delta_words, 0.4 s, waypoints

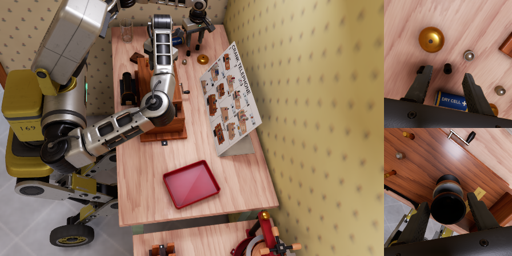R -24 906 853, 0 100 0, 84 0 -54, 58. L 111 1002 1128, 0 100 0, -89 0 -45, 47. Base. Camera 1844, 8 83 56, 99 -10 0

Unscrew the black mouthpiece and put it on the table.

R right 0 cw 6 open 1 L up 1 B500500500
